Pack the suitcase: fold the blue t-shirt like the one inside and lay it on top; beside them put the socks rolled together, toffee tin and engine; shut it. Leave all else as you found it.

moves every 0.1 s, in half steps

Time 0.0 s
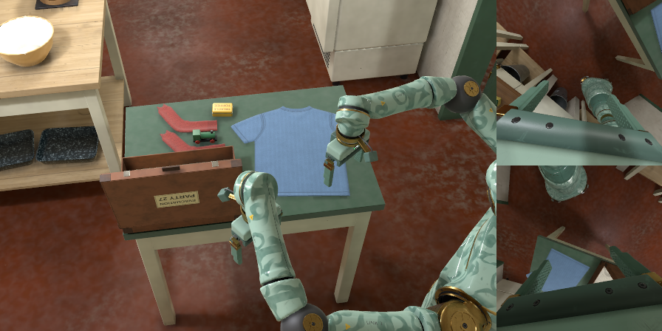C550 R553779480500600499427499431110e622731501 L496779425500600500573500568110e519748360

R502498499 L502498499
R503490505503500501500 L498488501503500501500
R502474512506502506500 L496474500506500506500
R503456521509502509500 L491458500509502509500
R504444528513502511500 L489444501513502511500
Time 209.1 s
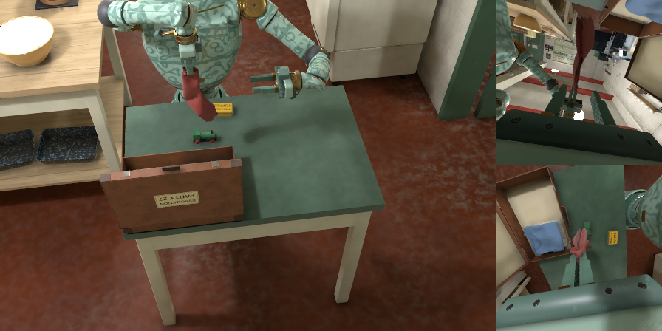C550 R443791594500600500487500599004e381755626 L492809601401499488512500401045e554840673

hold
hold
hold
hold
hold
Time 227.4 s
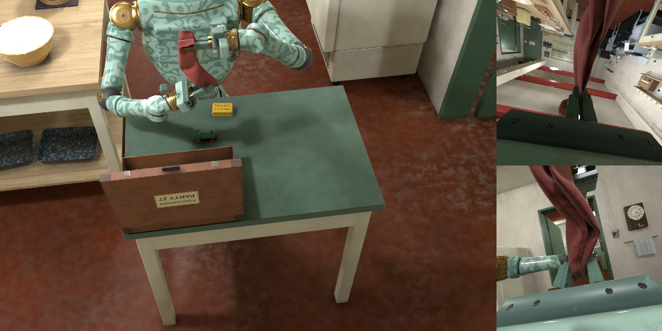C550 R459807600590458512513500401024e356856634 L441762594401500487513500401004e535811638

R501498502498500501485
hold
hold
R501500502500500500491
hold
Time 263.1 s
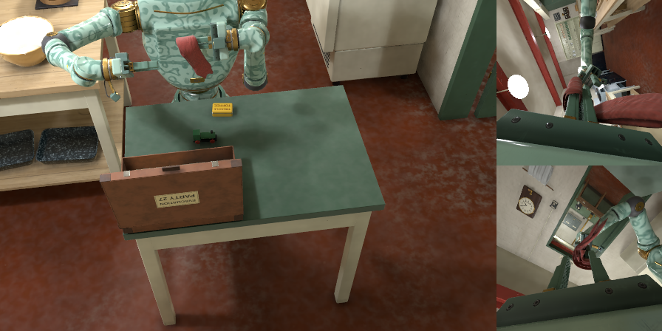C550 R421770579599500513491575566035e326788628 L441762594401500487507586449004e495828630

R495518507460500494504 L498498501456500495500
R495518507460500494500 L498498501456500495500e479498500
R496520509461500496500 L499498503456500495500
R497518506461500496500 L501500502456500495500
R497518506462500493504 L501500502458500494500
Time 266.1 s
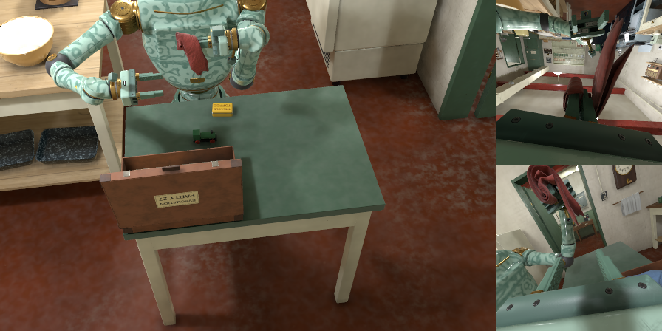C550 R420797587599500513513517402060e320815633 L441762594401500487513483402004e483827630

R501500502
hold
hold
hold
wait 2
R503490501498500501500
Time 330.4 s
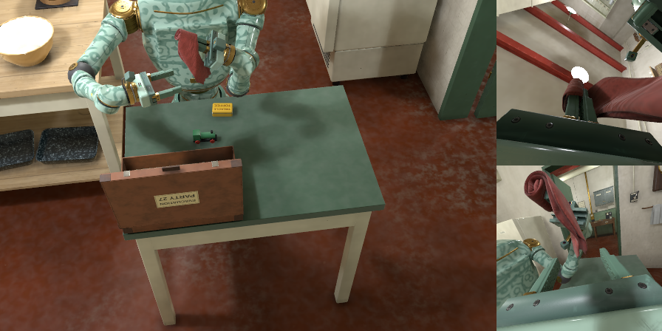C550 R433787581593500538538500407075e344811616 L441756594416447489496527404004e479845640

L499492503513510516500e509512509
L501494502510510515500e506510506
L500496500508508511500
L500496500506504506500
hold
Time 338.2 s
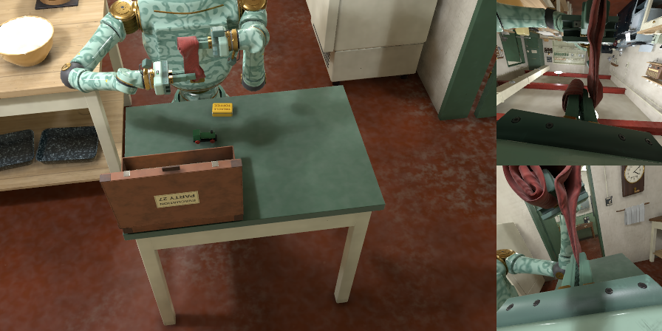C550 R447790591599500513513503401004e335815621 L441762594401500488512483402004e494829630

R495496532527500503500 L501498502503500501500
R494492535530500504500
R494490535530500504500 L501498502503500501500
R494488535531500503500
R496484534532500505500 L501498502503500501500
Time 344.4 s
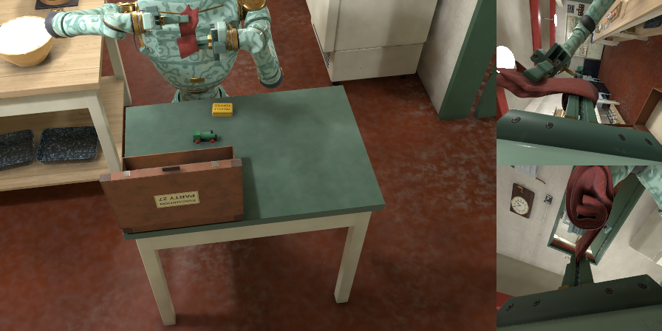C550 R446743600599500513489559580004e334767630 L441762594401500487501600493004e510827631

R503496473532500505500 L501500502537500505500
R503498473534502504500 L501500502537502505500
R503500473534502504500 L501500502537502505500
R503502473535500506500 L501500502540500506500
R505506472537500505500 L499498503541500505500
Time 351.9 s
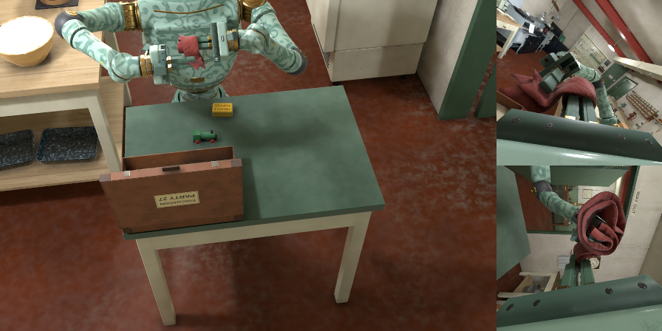C550 R449769582599500513496403526015e344765625 L441762594401499488490450586004e531815636

hold
hold
R499500503500500500507
R499502503
R497506499500500500505
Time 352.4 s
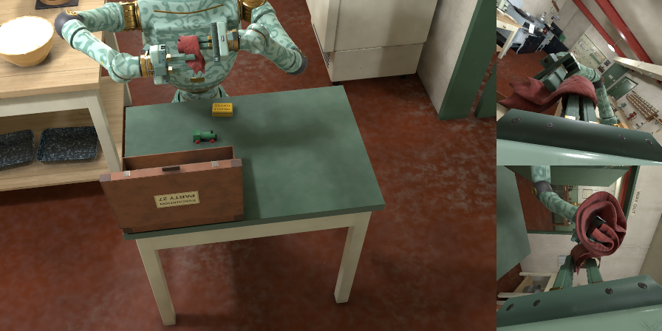C550 R449769582599500513496403526027e344765625 L441762594401499488490450586004e531815636

R494510497
R487512493496500500500
R481514490490500499500
R475514488486500499500
R469514490480500497500
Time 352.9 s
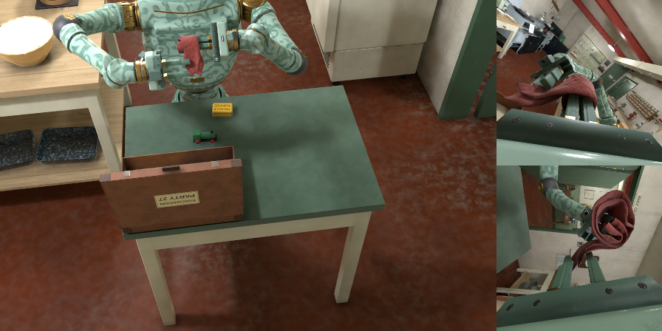C550 R445773579599500513496405532027e342768625 L441762594401499488490450586004e531815636

R462512489477500496500
R458508489473500497500
R454502491469500497500
R453496494466500496500
R452490496465500494500
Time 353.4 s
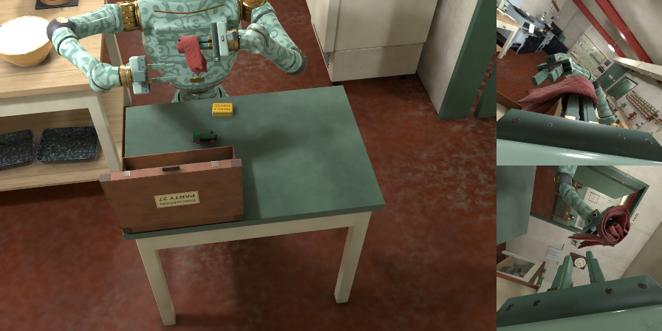C550 R433774576599500512493419558027e335773626 L441762594401499488490450586004e531815636

R455484502466498496500
R460482506469498497500
R468482508475500496500
R476486506482500496500
R489492504491500500500e495494507
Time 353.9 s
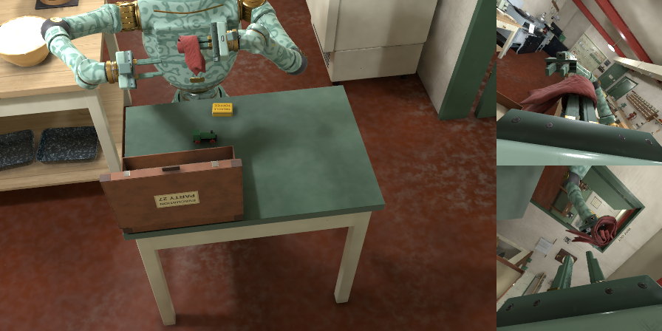C550 R424770577599500513490435576027e329775630 L441762594401499488490450586004e531815636

Re503492501
hold
hold
hold
hold
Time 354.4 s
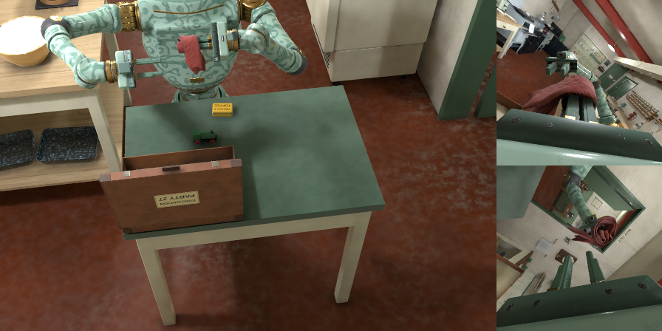C550 R424770577599500513490435576027e329774630 L441762594401499488490450586004e531816636

hold
hold
hold
hold
hold
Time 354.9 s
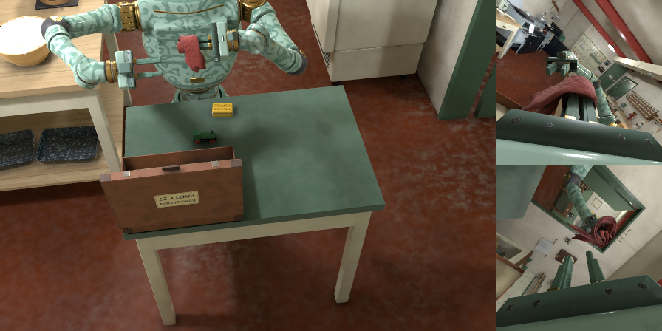C550 R424770577599500513490435576027e329774630 L441762594401499488490450586004e531816636

hold
hold
hold
hold
hold
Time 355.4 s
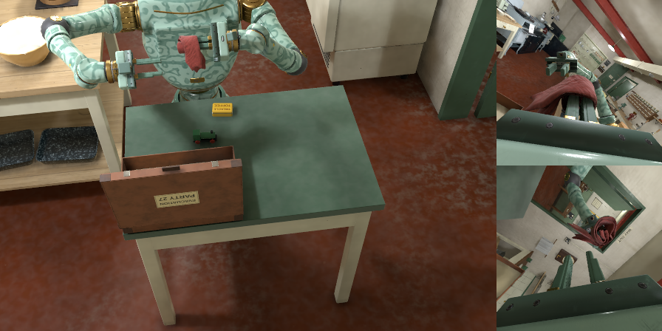C550 R424770577599500513490435576027e329774630 L441762594401499488490450586004e531816636

hold
hold
hold
hold
hold
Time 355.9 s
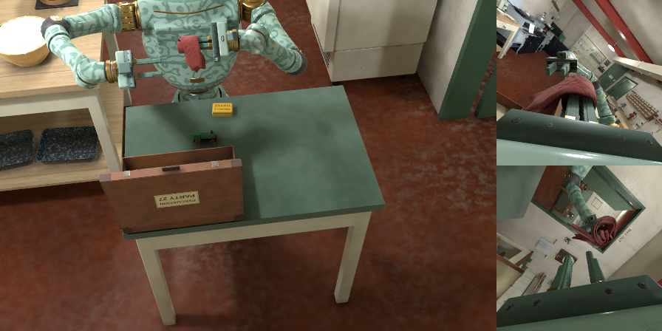C550 R424770577599500513490435576027e329774630 L441762594401499488490450586004e531816636

hold
hold
hold
hold
hold
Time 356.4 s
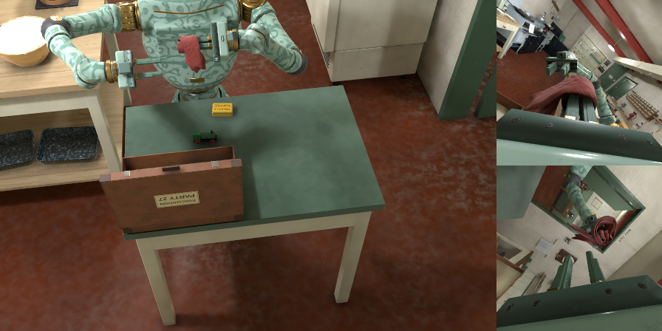C550 R424770577599500513490435576027e329774630 L441762594401499488490450586004e531816636

R496502502496498505503 L501504502499500498500
R493504504494496510505 L499510503496498497500
R493504504492496514500 L498514501493498499500
R493506504492496514503 L500518500490500499500
R493506504491496516500 L500522500487502498500
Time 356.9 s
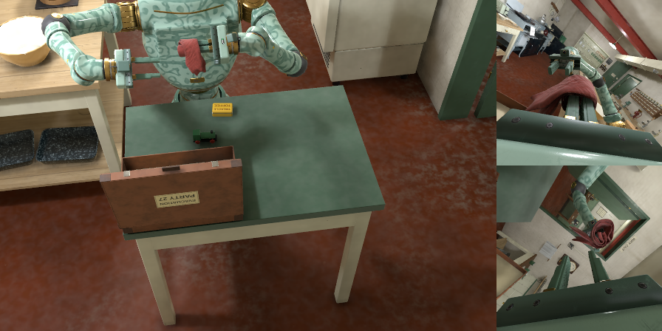C550 R422772578598511516494439579035e330771630 L441766594401500487488456589004e531818637

R493506504489496517504 L499526503487500498500
R492508507489494517500 L499532503486500499500
R492508507489494517504 L498534501483500498500
R494508506490494519500 L497536499480500497500
R492508507488494520504 L498538501480500497500
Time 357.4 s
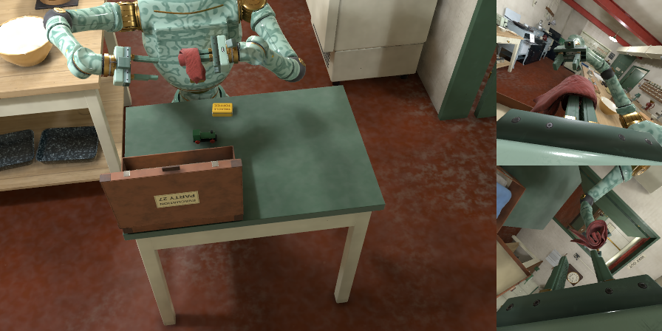C550 R420774579594529519500447585047e333767631 L441775594401500487487471595004e530826639

R492510507488494520500 L499540503480500497500
R494510506488494520504 L498540501477500496500
R494512506487494523500 L498542501477500496500
R495512507487494523505 L498544501477502496500
R496510509487492523500 L498544501476502497500
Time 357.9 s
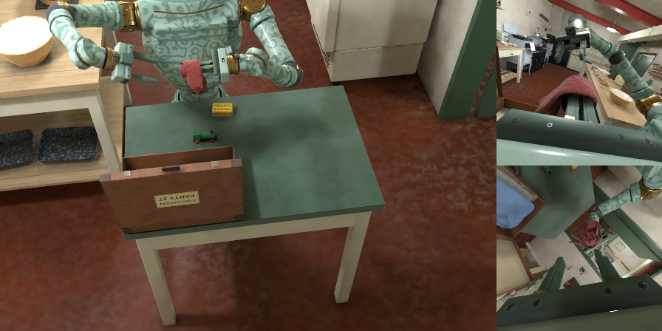C550 R418777580585549519504457590056e337761632 L441787594401500487487491599004e528835642

R495512507487492523504 L500544500476500497500
R498512508487494523500 L500546500476500497500
R500512509485494522504e513486502 L498544501477500495500
R499514510486492524500 L496542502477500496500
R498514508487492523504 L498542501477500496500
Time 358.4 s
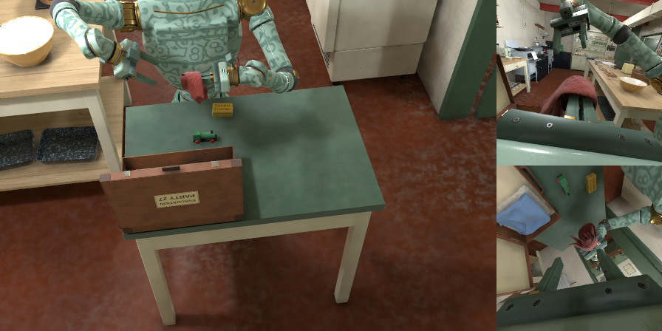C550 R418781582571568517505470595068e341757633 L440799594401500487487513598004e525845647

R500514509487494523500e515486503 L500542500477500496500
R503514510486494524504e513490502 L498538501480500497500
R501514511486492524500 L498536501481500499500
R501514511486492524504 L498534501480500497500
R503516510487494523500e515486503 L500532500483500498500
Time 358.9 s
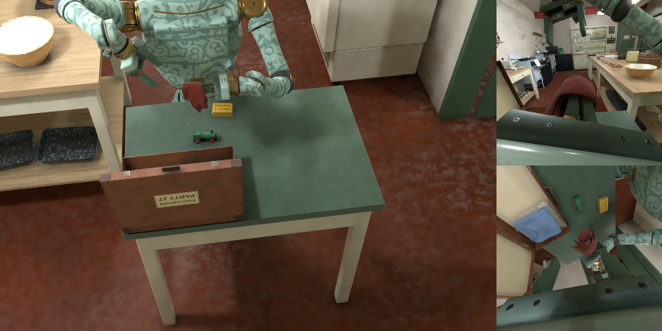C550 R418785585553584512504484599076e345753634 L440809593401500487488532594004e522853651

R503516510486494521504e512492500 L500528500485500497500
R504516511486492521500e515488503 L498524501487500498500
R506514511487494523504e519486506 L498520501490500499500
R506516511487494523500e520488503 L499514503490500499500
R505516509488494520504e517494498 L501512502493500499500
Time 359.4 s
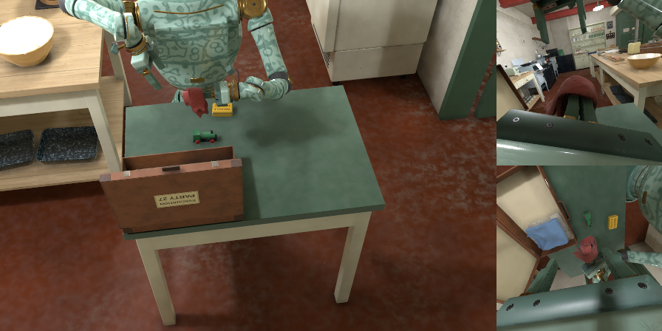C550 R420790587535594504500496600088e349750635 L440815593401500487488541590004e520856654

R505514509488494520500 L500506500
R507514508488494520500
R511516508488494520500
R513516507489494517503
R516516507491494516500e526494497
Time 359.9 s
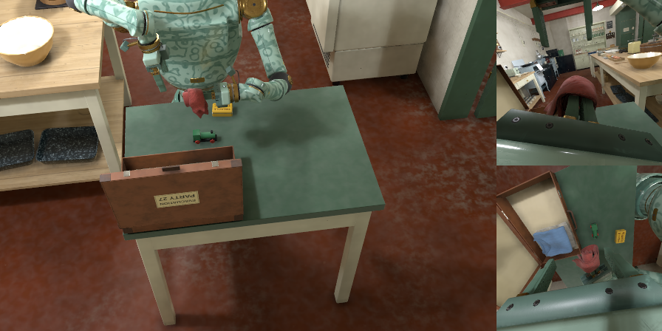C550 R422795589518598495494506600091e355746636 L440816593401500487488542590004e519857655

R518514508491494516500e527500492
R523514508491496516500e530498493
R524514507490496515503e535494497
R524514507492496514500e535492501
R519512506492496511500
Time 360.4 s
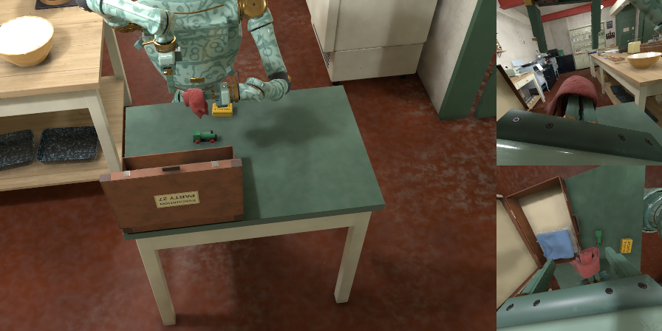C550 R428799590504599487488513598094e364745635 L440816593401500487488542590004e519857655

R514506504495498507500
hold
hold
hold
hold
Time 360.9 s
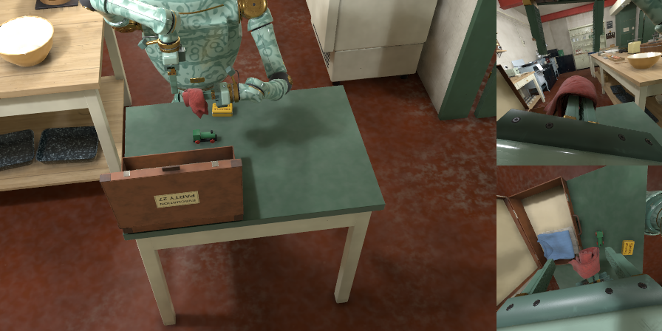C550 R430799590502599486488514598094e367745635 L440816593401500487488542590004e519857655

hold
hold
hold
hold
hold
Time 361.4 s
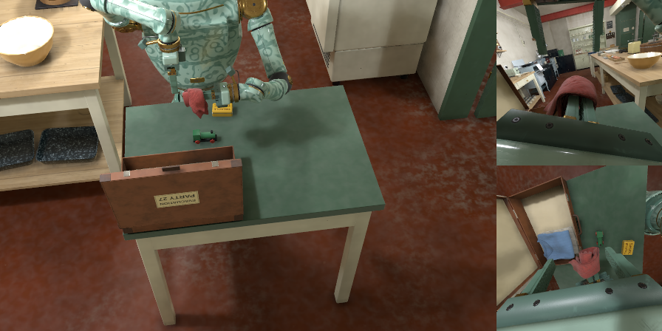C550 R430799590502599486487514598094e367745635 L440816593401500487488542590004e519857655

R503506505
R508512510
R513518511
R514522513
R515526510
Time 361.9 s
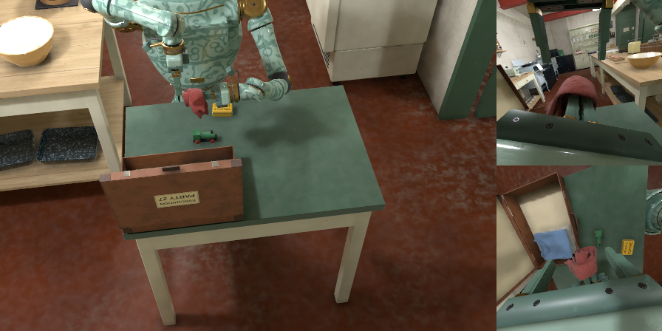C550 R432804593502599486487514598094e367745634 L440816593401500487488542590004e519857655

R515528510
R513532507
R509534504502500499497
R508534502
R507532501
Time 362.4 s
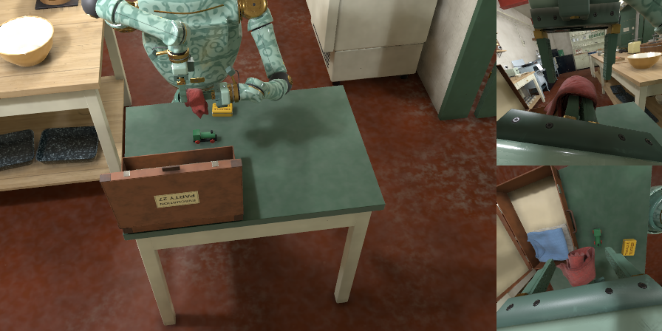C550 R435813594502599487488513598094e369748631 L440816593401500487488542590004e519857655

R506530499500500500495
R505528497
R504524495
R503520496
R501510497
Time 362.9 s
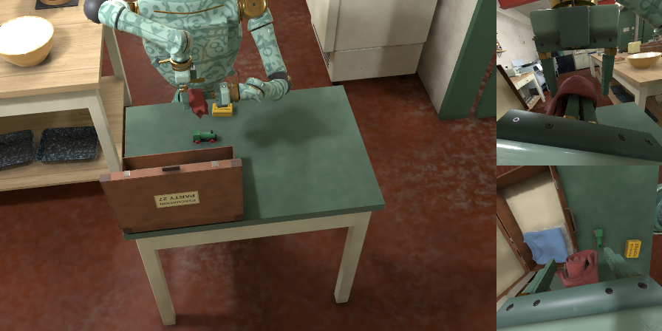C550 R437819593502599487488513598089e370752628 L440816593401500487488542590004e519857655

hold
hold
R499498503500500500479
hold
hold
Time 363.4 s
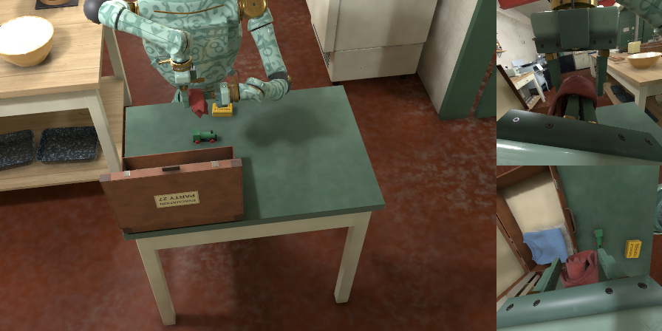C550 R436820593502599487488513598068e370752628 L440816593401500487488542590004e519857655

hold
R500500500500500500490
R500500500500500500490
R501498502500500500490
R499498503498500501490
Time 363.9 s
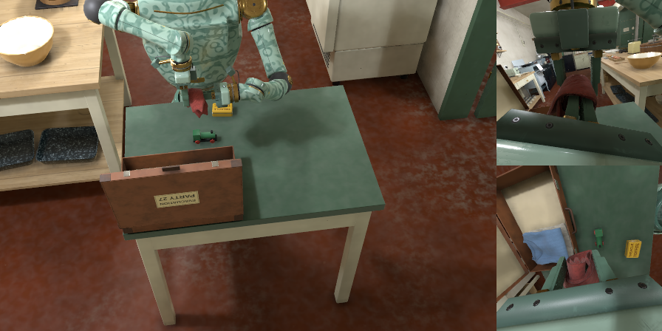C550 R437820592502599487488513598048e370752628 L440816593401500487488542590004e519857655

R499498503498500501503
hold
hold
R500500500500498500490
R500500500500498500490
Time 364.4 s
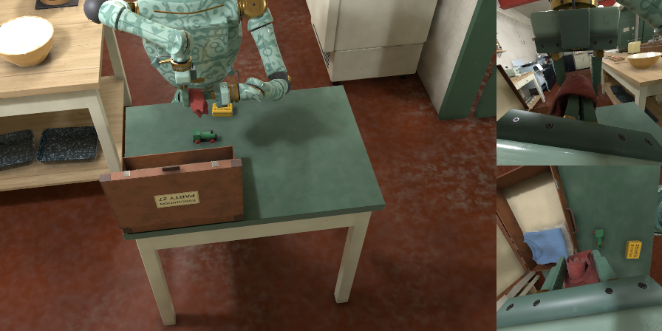C550 R436820592502599486487514598041e371752628 L440816593401500487488542590004e519857655

R501498502500500500490
R501498502500502500493
hold
hold
R498500501500500500490
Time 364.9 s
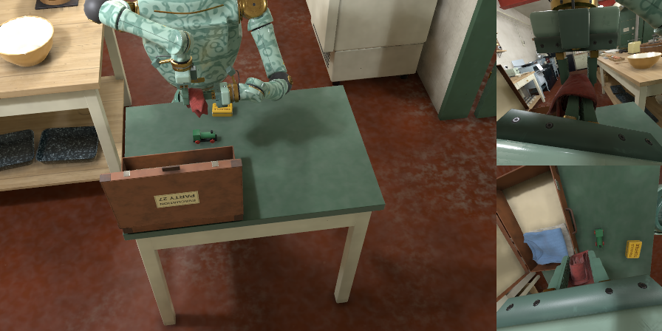C550 R436820592501599486488514598026e371752628 L440815593401500487488542590004e519857655

R498500501500500500490
R501498502499498498497
hold
R501498502500500500500
R501498502500500500490
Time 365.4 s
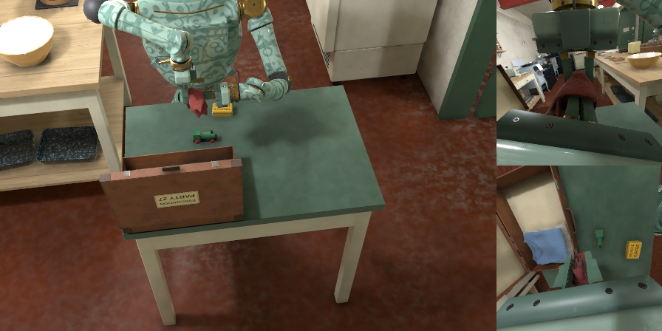C550 R436820592502599486487514598015e370752628 L440815593401500487488542590004e520857655

R501498502500500500490
R501500502502500499496
hold
hold
R502498504
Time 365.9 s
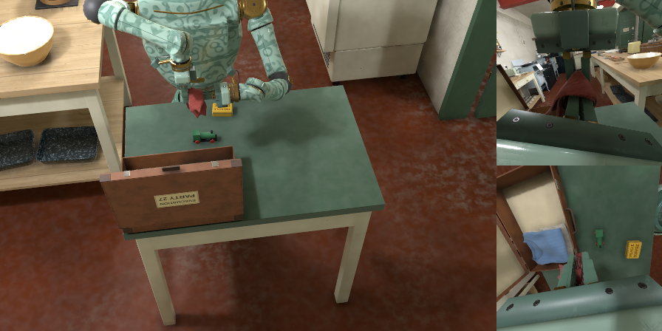C550 R436820592502599487487514598013e370752628 L440816593401500487488541590004e520857655

R502498504500500500494
R502498504500500500494
R501500502500500500495
R501500502500500500495
R502500504500500500495 L496500502497500499500
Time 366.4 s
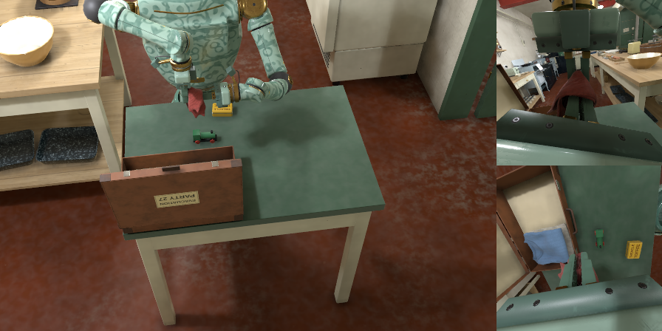C550 R436820592502599486487514598009e370752628 L440816593401500487488541590004e520857655

hold
R504498503502500499500
R503498501
hold
hold
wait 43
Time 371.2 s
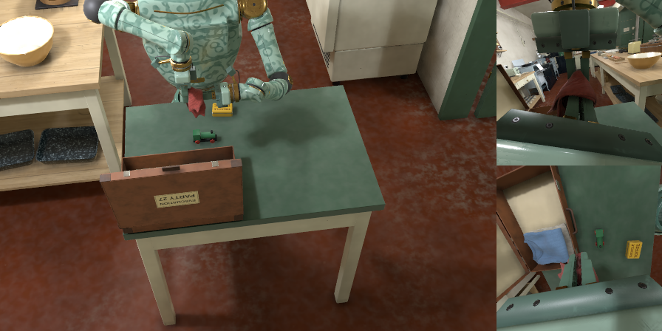C550 R436820592502599486487514598009e370752628 L440816593401500487488542590004e520857655

L496498502499500498510
L496498502499500498505
L496498502498500501500
L498498501
L501498502
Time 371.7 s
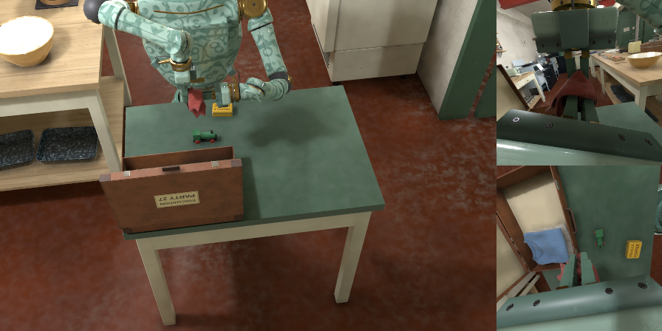C550 R436820592502599486487514598008e370752628 L441816593401500487488542590007e520857655

L504498503
L506500503
L508500502
L513498502
L515498503
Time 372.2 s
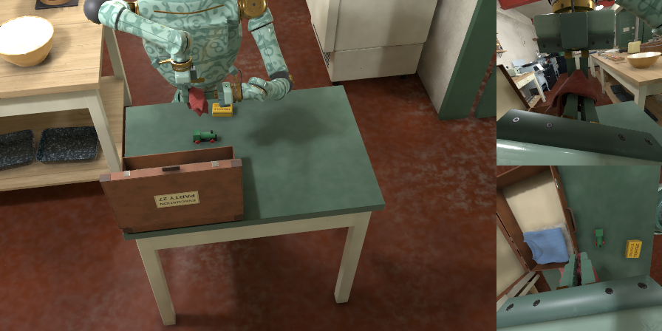C550 R437820592502599486487514598008e370752628 L443815594401500487488542590007e521857655

L518498504
L518500504
L518500504
L520498503
L521498505
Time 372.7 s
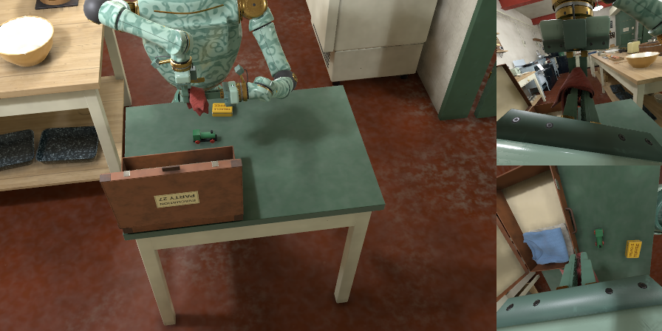C550 R437820592502599487487514598008e370752628 L448815594401500487488542590008e524856657

L521500505
L521500505
L523498504
L525498504
L525498504
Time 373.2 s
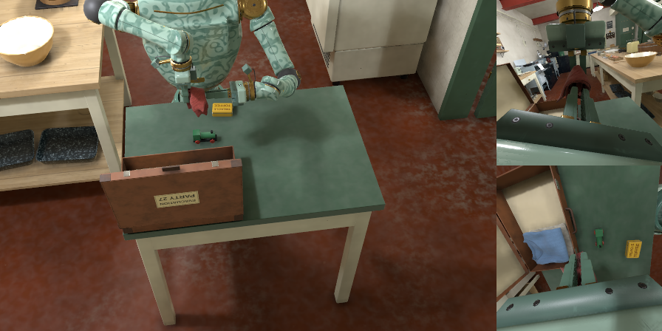C550 R437820592502599487487514598008e370752628 L454816595401500487488542590008e528856659

L523498505
L523500504
L523500504
L520498503
L517498502
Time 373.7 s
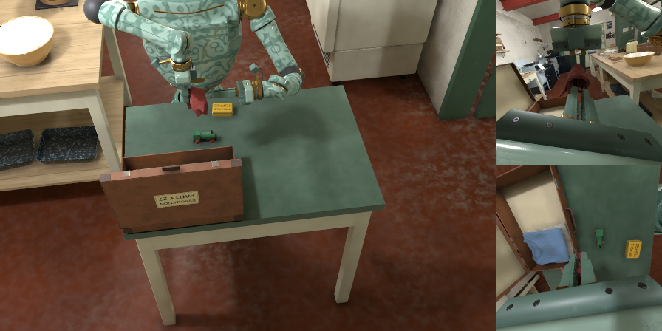C550 R437820592502599487487514598008e370752628 L460815596401500487488542590008e532855661

L511500503
Le496504500
hold
hold
hold
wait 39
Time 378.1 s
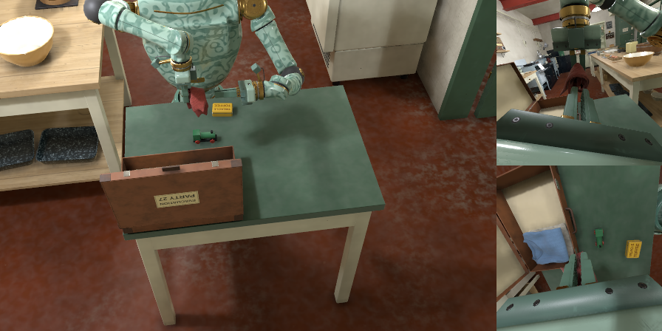C550 R437820592502599487487514598008e370752628 L461816596401500487488542590008e532856662

R495500498497488504500 L501498502
R487500493497474506500
R484498491495468507500 L504498503
R484500491495468507500 L505496504
R485500490493470508500 L506496506
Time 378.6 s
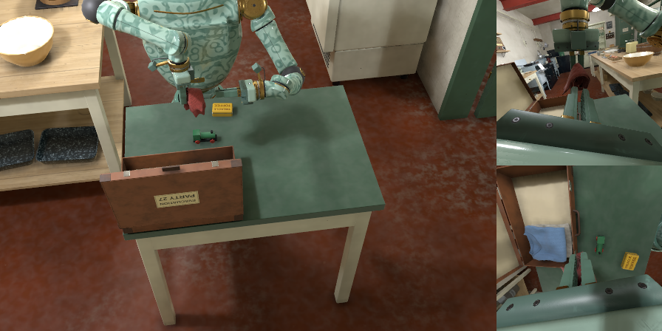C550 R434820591500599484466516593008e369752628 L462815596401500487488542590008e532855662

R487502489494468510500 L507496505
R486502487494468510500 L507496505
R486502487495468507500 L508496507
R485502485495466507500 L508496507
R485502485493466508500 L510494506
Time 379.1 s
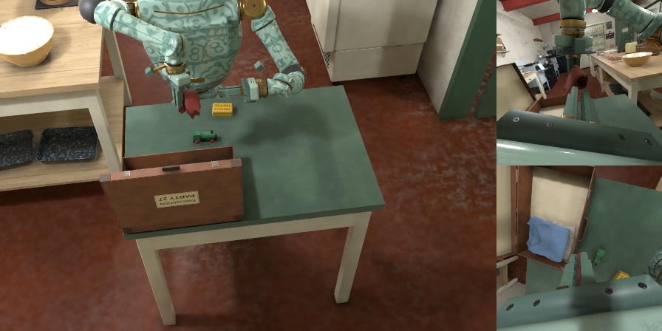C550 R430821587498598478439516578008e367752628 L464814598401500487488542590008e534855663

R487504484493466508500 L513494507
R487504484494466510500 L513494507
R487504484496466509500 L511494508
R488504482493466508500 L511494508
R488506482493466508500 L514494508
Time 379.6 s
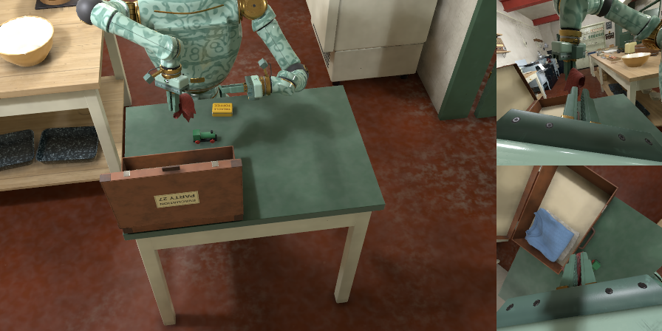C550 R426822582498596472417514554008e364753628 L467813599401500487488542590008e536854664

R488506482494464510500 L514494508
R488506479494464510500 L514494508
R488506479495466507500 L514492508
R488506479493464508500e491502500 L515492510
R488506479494464510500 L515494510
